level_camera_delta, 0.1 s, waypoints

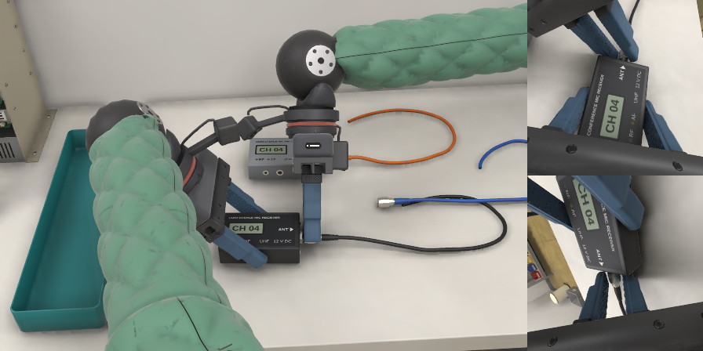R 41 576 564, -2 78 -63, 2 63 78, 19. L -29 579 562, 67 74 -2, -3 0 -100, 65. Camera 598, -2 65 76, 100 3 0

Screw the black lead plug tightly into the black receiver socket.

R501499496536501499500 L500500499500499499491
